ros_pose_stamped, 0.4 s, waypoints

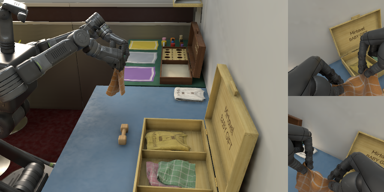R 587 -89 1102, 15 39 -91, 98 9 20, 0, tips 17 36 125, 26 48 125, 7 48 125, -10 43 55, -22 42 51. L 586 -6 1102, 15 -38 -91, -98 9 -20, 0, tips 16 -35 126, 24 -49 125, 6 -50 126, -10 -43 56, -22 -42 51. Base. Camera 796 -1199 1561, -8 88 -47, 100 8 -1
right_pose: {position: {x: 0.5866, y: -0.0895, z: 1.1016}, orientation: {x: -0.646, y: -0.733, z: -0.200, w: 0.072}}
right_gripper: {position: 0.0000}
right_thumb: {thumb_x: 0.0165, thumb_y: 0.0362, thumb_z: 0.1251}
right_index: {index_x: 0.0260, index_y: 0.0481, index_z: 0.1250}
right_middle: {middle_x: 0.0068, middle_y: 0.0481, middle_z: 0.1250}
right_ring: {ring_x: -0.0101, ring_y: 0.0429, ring_z: 0.0554}
right_little: {little_x: -0.0220, little_y: 0.0421, little_z: 0.0506}
left_pose: {position: {x: 0.5862, y: -0.0064, z: 1.1021}, orientation: {x: 0.645, y: -0.735, z: 0.196, w: 0.071}}
left_gripper: {position: 0.0000}
left_thumb: {thumb_x: 0.0164, thumb_y: -0.0349, thumb_z: 0.1257}
left_index: {index_x: 0.0242, index_y: -0.0488, index_z: 0.1252}
left_middle: {middle_x: 0.0061, middle_y: -0.0501, middle_z: 0.1261}
left_ring: {ring_x: -0.0098, ring_y: -0.0430, ring_z: 0.0561}
left_little: {little_x: -0.0217, little_y: -0.0417, little_z: 0.0512}
base: {forward: 0.0000, left: 0.0000, turn_left: 0.000}

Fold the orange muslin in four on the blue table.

right_pose: {position: {x: 0.5863, y: -0.0900, z: 1.1016}, orientation: {x: -0.646, y: -0.733, z: -0.200, w: 0.072}}
right_thumb: {thumb_x: 0.0165, thumb_y: 0.0544, thumb_z: 0.1181}
right_index: {index_x: 0.0213, index_y: 0.0390, index_z: 0.1210}
right_middle: {middle_x: 0.0057, middle_y: 0.0410, middle_z: 0.1208}
right_ring: {ring_x: -0.0107, ring_y: 0.0426, ring_z: 0.0556}
right_little: {little_x: -0.0216, little_y: 0.0421, little_z: 0.0507}
left_pose: {position: {x: 0.5862, y: -0.0065, z: 1.1021}, orientation: {x: 0.645, y: -0.735, z: 0.196, w: 0.071}}
left_gripper: {position: 0.0424}
left_thumb: {thumb_x: 0.0152, thumb_y: -0.0176, thumb_z: 0.1242}
left_index: {index_x: 0.0244, index_y: -0.0743, index_z: 0.1253}
left_middle: {middle_x: 0.0064, middle_y: -0.0749, middle_z: 0.1255}
left_ring: {ring_x: -0.0099, ring_y: -0.0412, ring_z: 0.0626}
left_little: {little_x: -0.0210, little_y: -0.0402, little_z: 0.0568}
base: {forward: -0.0003, left: 0.0002, turn_left: 0.000}
